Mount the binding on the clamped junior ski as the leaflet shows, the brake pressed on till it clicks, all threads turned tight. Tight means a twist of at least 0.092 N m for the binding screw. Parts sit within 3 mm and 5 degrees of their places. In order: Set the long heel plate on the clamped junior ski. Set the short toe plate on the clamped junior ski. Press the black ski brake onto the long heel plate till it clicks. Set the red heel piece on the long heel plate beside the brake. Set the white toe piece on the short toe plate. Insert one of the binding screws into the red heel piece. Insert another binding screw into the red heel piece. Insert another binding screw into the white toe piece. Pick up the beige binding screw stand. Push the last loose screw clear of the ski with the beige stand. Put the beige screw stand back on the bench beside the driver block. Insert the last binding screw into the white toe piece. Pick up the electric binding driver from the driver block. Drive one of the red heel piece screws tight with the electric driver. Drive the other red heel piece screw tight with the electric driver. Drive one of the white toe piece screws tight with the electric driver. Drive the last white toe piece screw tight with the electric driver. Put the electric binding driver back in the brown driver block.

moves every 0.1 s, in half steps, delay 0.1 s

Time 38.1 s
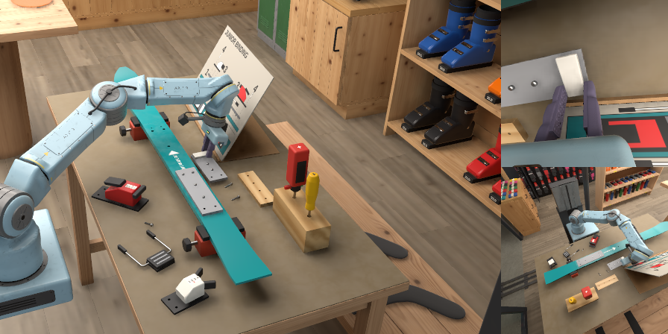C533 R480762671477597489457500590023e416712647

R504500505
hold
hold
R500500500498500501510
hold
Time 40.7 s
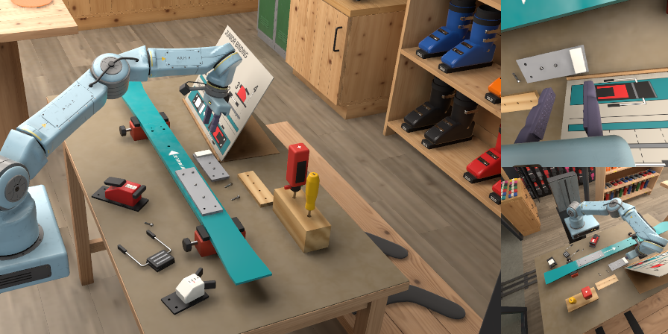C533 R480736672476596489457500590040e418688645

R500458500e500458500
R500458500e500458500
R501460502e500458500
R500464500e500460503
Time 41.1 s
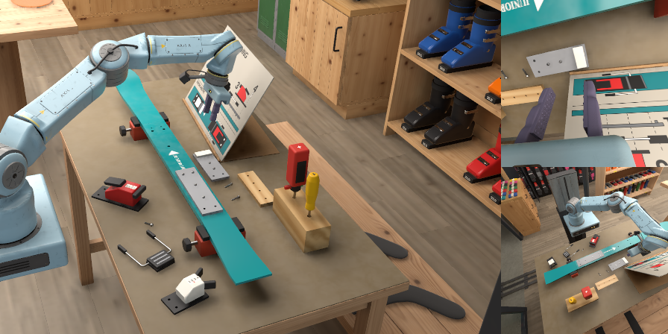C533 R481727672476596489457500590040e418679645

R500476500e498468504
R500488500
hold
R500500500
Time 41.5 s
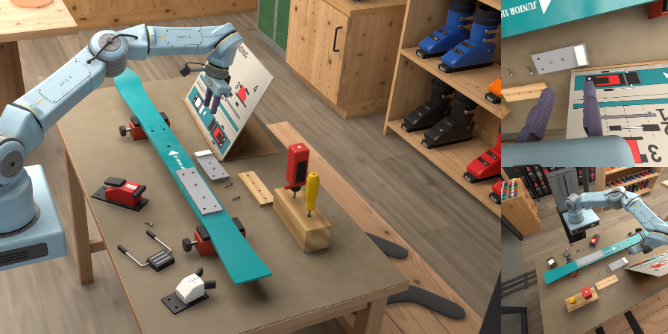C533 R481725672476596489457500590040e418675646

hold
hold
R503504498502508493506
R508508494505520486520
R510514490504532479500
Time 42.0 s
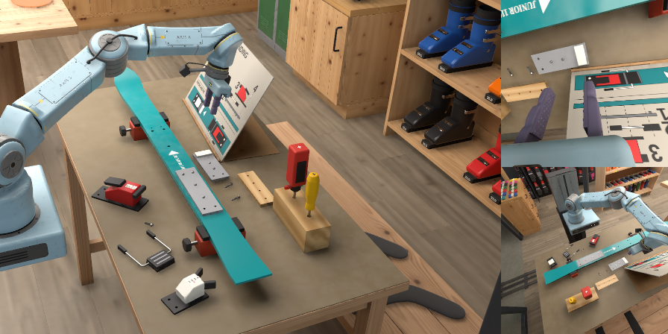C533 R481725672479597491461500592049e415674648

R515520486505542474516
R516524485507550472500
R518524481506556475506
R520526477501560484500
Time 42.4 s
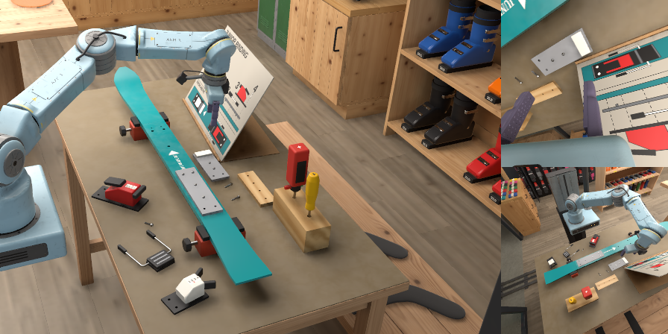C533 R485730668498600500499500600072e406677654

R518528477501562494500
R516526478506560508500
R510526480511558522500
R508522484517552530500
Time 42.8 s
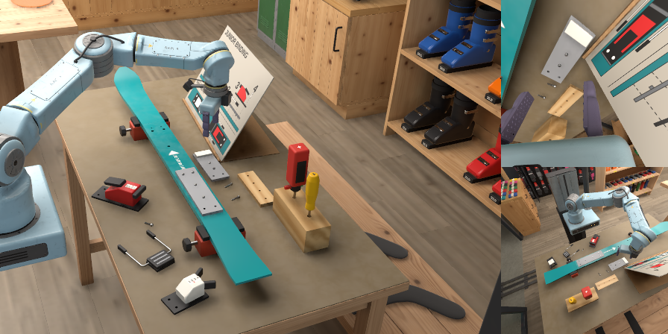C533 R488736663494600505543498590072e410678652

R508520487522548533500
R507516490528544537500
R508516491532540536500
R507512492538536534500
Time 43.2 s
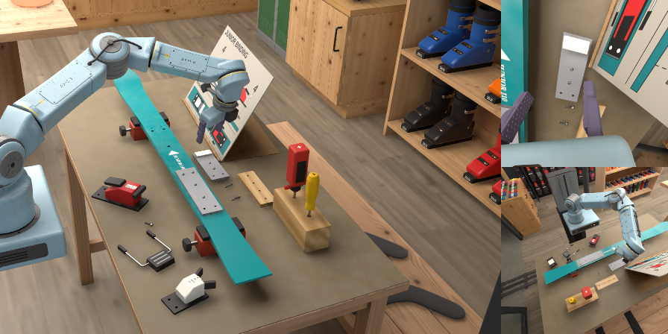C533 R489740661477594525569498572072e423675642

R505510494542534533500
R506508495541532532500e545496456
R508506497536528525500e534506469
R506506498529522518500e524512482
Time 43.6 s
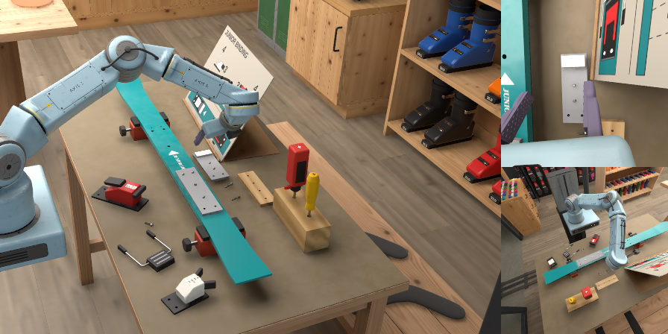C533 R491742660467575557586498552072e432673633

R505504496521514514500
R502502499510506507500
hold
hold
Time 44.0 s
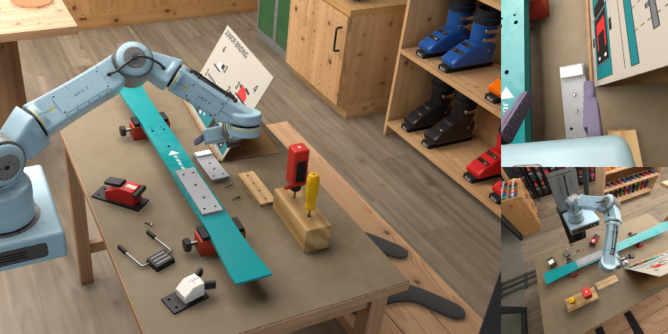C533 R491743660467564569590499543072e435674631

hold
R499514498
R499528498
R499544498
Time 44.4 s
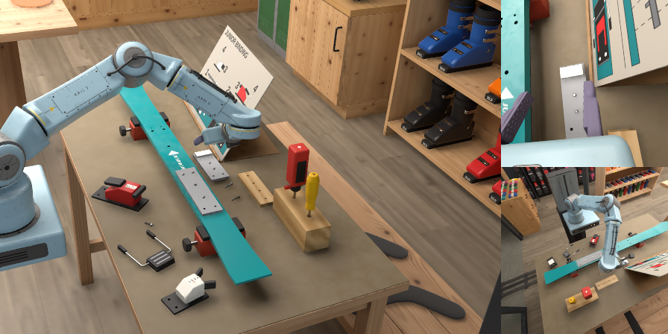C533 R491745659467564569590499543072e435676632

R499554498
R499558498498502501500
R500552500
R497542500500500500500
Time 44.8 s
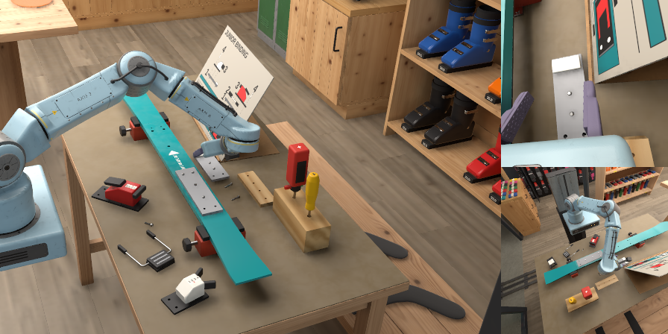C533 R491756659467564569590500543072e437684633

R499530498
R499520498
R497516500
R497510500
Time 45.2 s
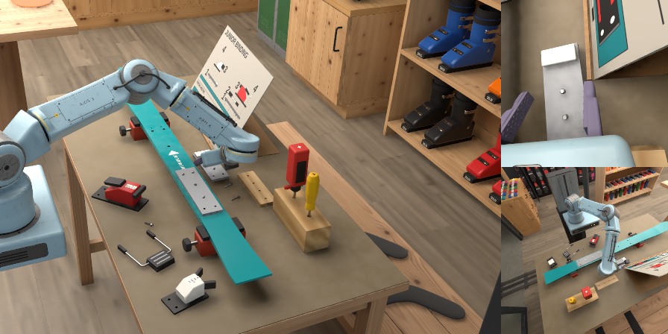C533 R491763659467564569590500543072e438688633

R497506500
hold
hold
R500500500500500500460
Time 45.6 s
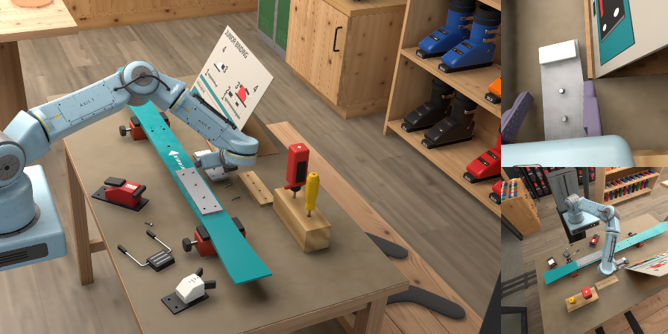C533 R490764659467564569590500543072e437689634

R502500499500500500460
R500500500500500500460
R500500500500500500460
R500500500500500500490
